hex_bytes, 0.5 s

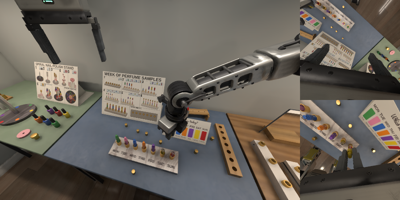R 83 377 225, 1 100 0, 75 -1 66, 15. L -190 86 280, 0 100 0, -99 0 -16, 110. Base. Camera 548, 0 64 77, 100 0 0

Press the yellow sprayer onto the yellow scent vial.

7E96A68C7800800800FFF800800800800800800000800800800
